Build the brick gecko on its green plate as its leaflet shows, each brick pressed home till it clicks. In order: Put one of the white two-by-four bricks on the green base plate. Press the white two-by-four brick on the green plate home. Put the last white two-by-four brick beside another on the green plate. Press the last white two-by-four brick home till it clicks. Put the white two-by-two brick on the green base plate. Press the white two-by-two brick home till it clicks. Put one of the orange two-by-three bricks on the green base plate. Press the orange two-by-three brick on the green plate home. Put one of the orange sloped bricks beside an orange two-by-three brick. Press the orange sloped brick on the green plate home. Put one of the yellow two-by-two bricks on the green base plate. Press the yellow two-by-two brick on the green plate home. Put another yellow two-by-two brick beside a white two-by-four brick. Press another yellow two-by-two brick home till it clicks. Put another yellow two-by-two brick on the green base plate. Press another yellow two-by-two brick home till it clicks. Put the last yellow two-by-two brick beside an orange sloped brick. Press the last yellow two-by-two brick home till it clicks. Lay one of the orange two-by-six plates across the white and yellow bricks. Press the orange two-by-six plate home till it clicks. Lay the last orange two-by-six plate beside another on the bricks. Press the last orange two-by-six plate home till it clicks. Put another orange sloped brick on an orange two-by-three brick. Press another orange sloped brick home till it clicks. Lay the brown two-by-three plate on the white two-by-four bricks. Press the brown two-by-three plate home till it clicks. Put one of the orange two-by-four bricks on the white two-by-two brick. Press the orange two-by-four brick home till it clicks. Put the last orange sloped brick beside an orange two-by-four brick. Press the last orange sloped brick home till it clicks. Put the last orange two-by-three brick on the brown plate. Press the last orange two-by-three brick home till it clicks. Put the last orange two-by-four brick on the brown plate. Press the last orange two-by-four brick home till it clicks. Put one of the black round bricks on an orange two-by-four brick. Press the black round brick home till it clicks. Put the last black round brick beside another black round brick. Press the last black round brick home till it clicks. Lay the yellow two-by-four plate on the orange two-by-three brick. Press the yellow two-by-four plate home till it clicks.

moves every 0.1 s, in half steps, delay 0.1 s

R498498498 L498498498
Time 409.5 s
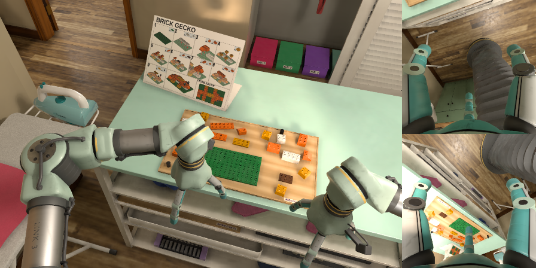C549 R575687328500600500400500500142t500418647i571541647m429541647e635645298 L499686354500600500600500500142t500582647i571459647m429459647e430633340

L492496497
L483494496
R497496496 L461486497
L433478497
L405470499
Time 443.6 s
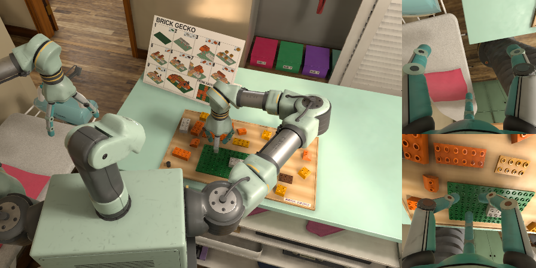C549 R519730435500600499585499447042t500471647i525514647m475514647e577656399 L400688425500600500600500508142t500582647i571459647m429459647e344641384

R418498572501350502500
R418496572501350502500
R420498570501352502500
R420502570501352502500
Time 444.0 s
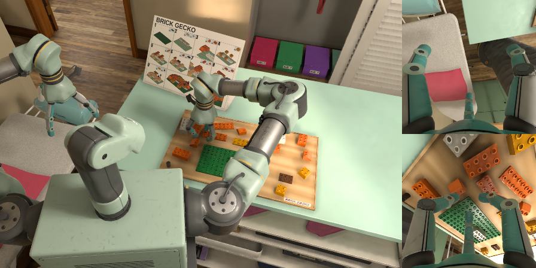C549 R506730446500600499597500524042t500470647i525515647m475515647e563652409 L400688425500600500600500508142t500582647i571459647m429459647e344641384

R420506568501354502500
R427508563503366501500
R437504553503384501500
R457500537503418501500
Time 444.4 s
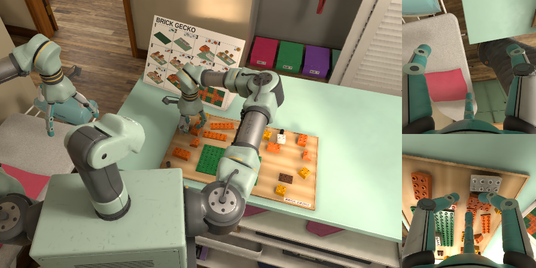C549 R492732458500600499546500589043t500470647i525515647m475515647e545652417 L399688425500600500600500508142t500582647i571459647m429459647e344641384

R477498519500452500500
R490498507500478500500
hold
hold
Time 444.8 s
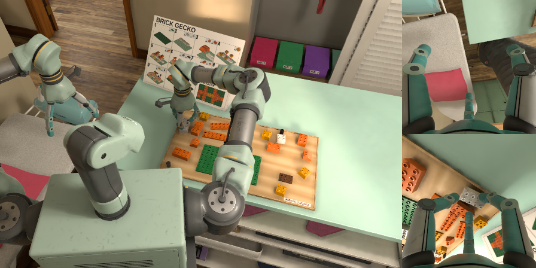C549 R488732462500600500520500598043t500470647i525515647m475515647e540652419 L399688425500600500600500508142t500582647i571459647m429459647e344641384

hold
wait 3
R505498497
hold
hold
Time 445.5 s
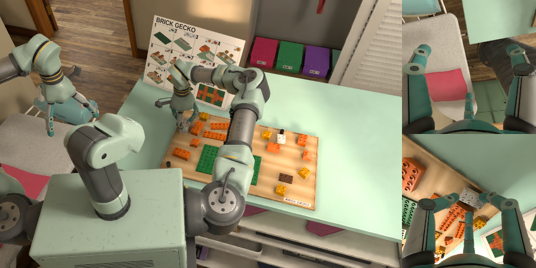C549 R488732462500600500519500598043t500470647i525515647m475515647e540652419 L399688425500600500600500508142t500582647i571459647m429459647e344641384

hold
hold
R502506496
R503516498501498502500
R505534497
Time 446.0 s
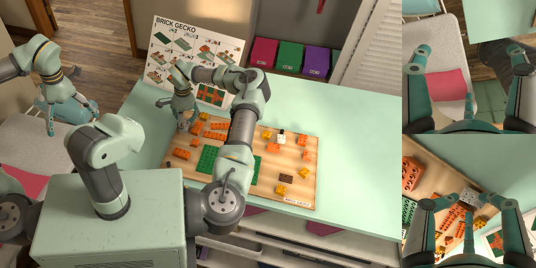C549 R488732462500600500519500598043t500470647i525515647m475515647e541652419 L399688425500600500600500508142t500582647i571459647m429459647e344641384

R503544498t500505500i496498500m504498500
R503540498t500506500
R501526497i496498500m504497500
R501512497t500506500i496497500m505497500
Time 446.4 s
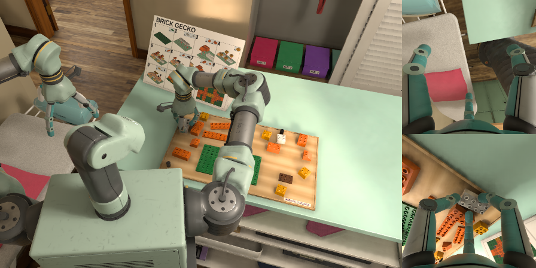C549 R489739462499600500518500598036t500475647i523513647m477513647e541656419 L399688425500600500600500508142t500582647i571459647m429459647e344641384

Rt500503499i496498499m504498499
Rt500507497i490495496m510495496
Rt500511494i484492492m516492492
Rt500509496i486493494m514494494
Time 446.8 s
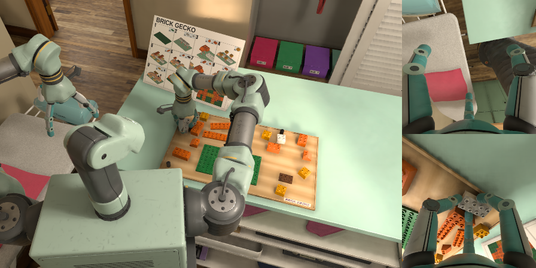C549 R489740462499600500518500598033t500477647i522512647m478512647e541657419 L399688425500600500600500508142t500582647i571459647m429459647e344641384

hold
R501494497m513494494
R502476496i487494494
R505454494500504500500
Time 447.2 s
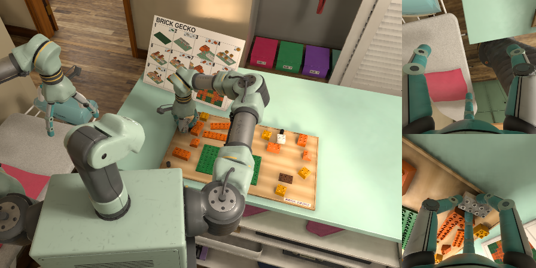C549 R489739462499600500518500598031t500478646i521512646m479512646e541656419 L399688425500600500600500508142t500582647i571459647m429459647e344641384

R515436480499522498500
R530432459498548497500
R554448433495582496500
R575470409494612495500m514495494
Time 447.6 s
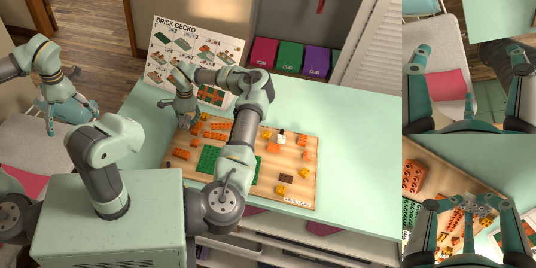C549 R492730457501600499537500593031t500478646i521512646m479512646e546650417 L399688425500600500600500508142t500582647i571459647m429459647e344641384

R588488392493632493500
R595496385493642490500t500509496i485494493m515494493
R596504382495646489500i484493493m516493493
R593510384494646487500
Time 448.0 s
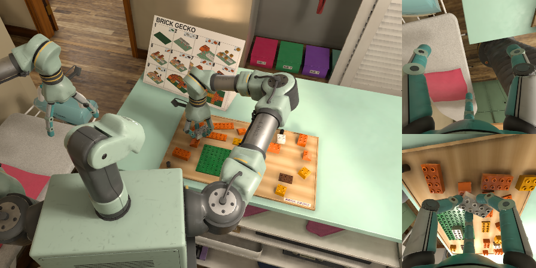C549 R505729443502600495585501553031t500478646i522512646m479512646e559649411 L400688425500600500600500508142t500582647i571459647m429459647e344641384

R582510394495632486500i484494493
R569508410496612488500
R547502438499576491500
R528500463498544494500
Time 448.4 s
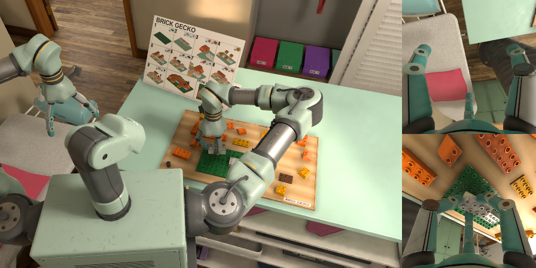C549 R517731427504600491599495488031t500478646i521512646m479512646e574652401 L400688425500600500600500508142t500582647i571459647m429459647e344641384

hold
R503498493499508498500i483494493m517494493
hold
hold
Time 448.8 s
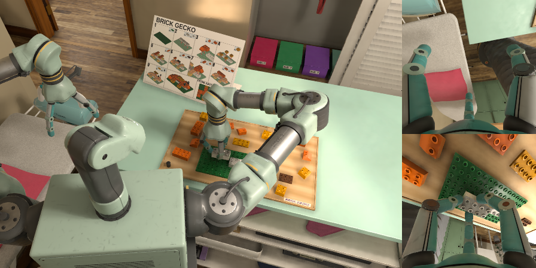C549 R520731424505599490596493475031t500479645i521512646m479512646e577653398 L400688425500600500600500508142t500582647i571459647m429459647e344641384

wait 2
R499500498
R496506498501500497500
R498522497
R499534496
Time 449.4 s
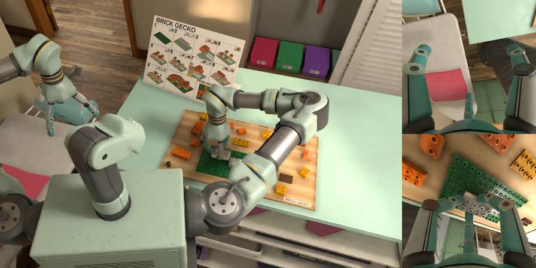C549 R520731424505599490596493474031t500479645i521512646m479512646e577654399 L400688425500600500600500508142t500582647i571459647m429459647e344641384

R501534494
R501526494
R499516496t500508498m518494492
R501508497
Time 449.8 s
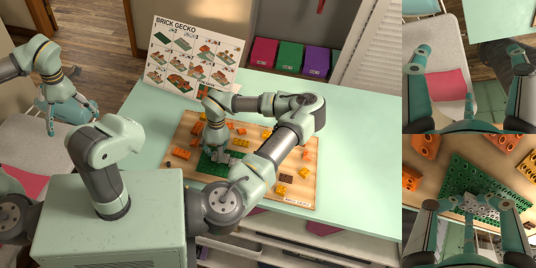C549 R520737424506599490596492474031t500479645i521512646m479512646e577657400 L400688425500600500600500508142t500582647i571459647m429459647e344641384

R503502493
R505502489501502502500
R506502488505502504500
R505502489511500505500t500507497i482495492m517494492
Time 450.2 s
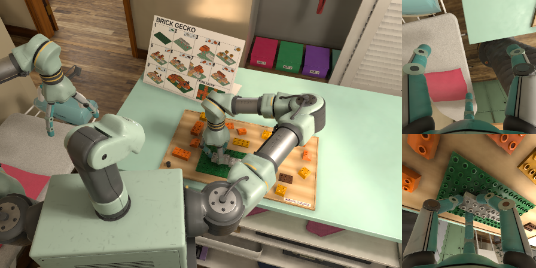C549 R520737423505599490596492474030t500479646i521512646m479513646e578657399 L399688425500600500600500508142t500582647i571459647m429459647e344641384

R503500491516500506500
R503500493517500507500t500505498i487496495m513495495
R501500494t500502500i496499499m505498499
Rt500499500i501500500m499500500
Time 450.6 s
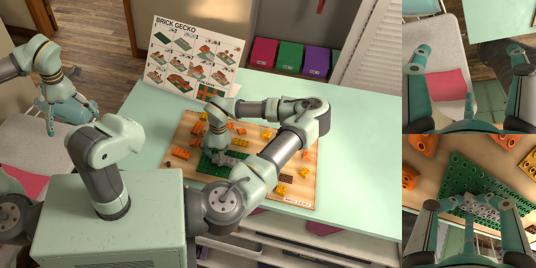C549 R520738423502600498596498474031t500479646i522512646m479513646e581658395 L400688425500600500600500508142t500582647i571459647m429459647e344641384

Rt500498500i502501500m498501500
Rt500497500i502502500m497502500
Rt500496500i503502500m497503500
R501498497t500493500i504503500m496503500
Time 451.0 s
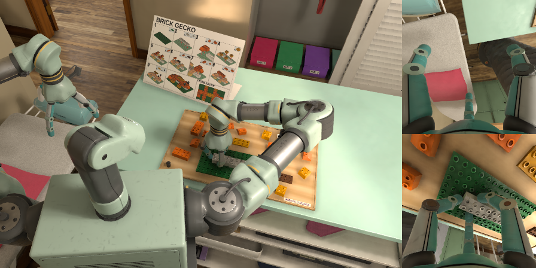C549 R520738422501600500596499474035t500477646i524513646m477513647e581658395 L400688425500600500600500508142t500582647i571459647m429459647e344641384

Ri502502500m497501500
hold
hold
hold
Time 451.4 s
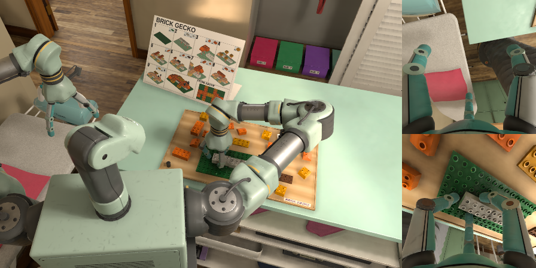C549 R520738422501600500596499473045t500470646i527516646m474515647e582658395 L400688425500600500600500508142t500582647i571459647m429459647e344641384

R499490498
R503482498
R515470494
R529464489501500502500t500504500i497498500m504498500
R531468488t500505500i496498500
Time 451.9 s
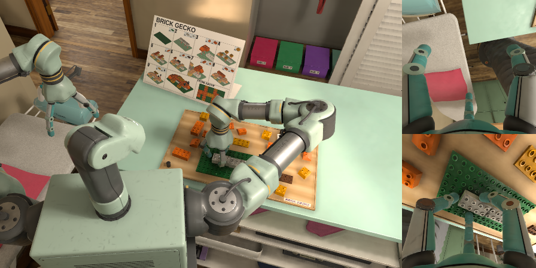C549 R522735422501600500596499473044t500470646i526515646m474515647e583657393 L400688425500600500600500508142t500582647i571459647m429459647e344641384

R524478488i496498500m504497500
Rt500505500i496498500m504497500
Rt500505500i496498500m504497500
Ri496498500m505498500
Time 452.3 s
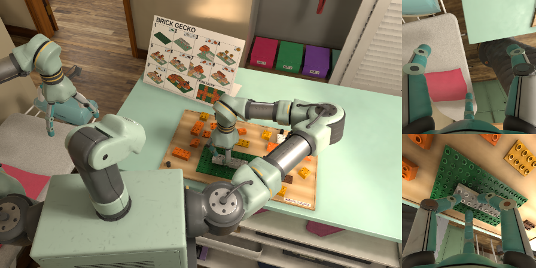C549 R525732421500600500596500474034t500476646i522513646m478512647e586656390 L400688425500600500600500508142t500582647i571459647m429459647e344641384

Rt500505500i496497500m505498500
R501496497t500505500i496497500m505498500
Ri496497500m505497500
Rt500505500i496498500m505497500
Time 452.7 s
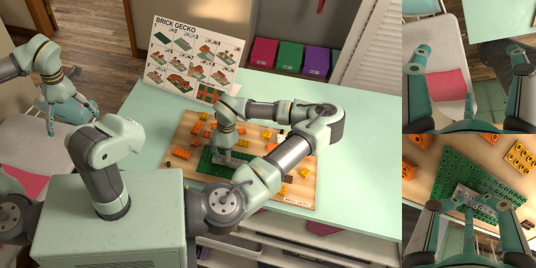C549 R525732421500600500596500474021t500483646i517510646m484509647e586656390 L400688425500600500600500508142t500582647i571459647m429459647e344641384

Rt500505500i496498500m505497500
Ri496498500m505497500
Rt500505500i496498500m505497500
Rt500505500i496497500m505497500
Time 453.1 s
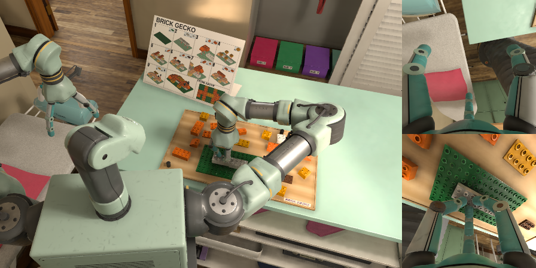C549 R525732421500600500596500474011t500487646i513508647m489506647e586656390 L400688425500600500600500508142t500582647i571459647m429459647e344641384

Ri496497500m505497500
Rt500505500i496497500m505497499
R501500497t500505500i495498500
R501506497i495498500m503498499
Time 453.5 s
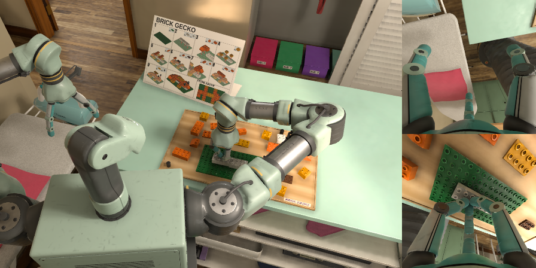C549 R525732421500600500596500474001t500492647i509505647m494504647e586656390 L400688425500600500600500508142t500582647i571459647m429459647e344641384

R502514496i495497499
R502522496t500505498i495497497m506496497
R501528497t500506497i494496496m507495496
R500536497
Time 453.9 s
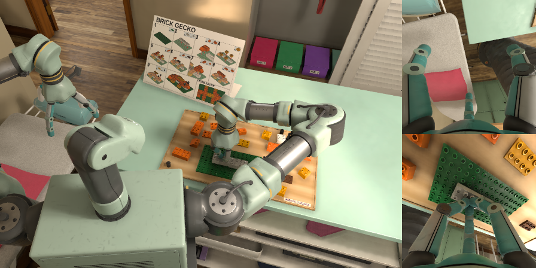C549 R526734420500600500596500473000t500494648i507504647m494504647e586657390 L400688425500600500600500508142t500582647i571459647m429459647e344641384

R500536500
R502534499i495497498
Rt500511494i488493493m513491493
Rt500520488i477487484m524485483
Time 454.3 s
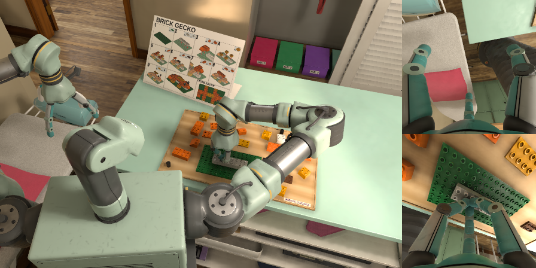C549 R525734420500600501596500473000t500494647i507504646m495504646e586657390 L399688425500600500600500508142t500582647i571459647m429459647e344641385

Rt500526481i470483474m531481473
Rt500526482i470483475m530481475
hold
R502524503t500523485i473485479m526483480
R502510503t500519488i477488484m522485485e498496504
R502494503t500515491i482490488m518488489
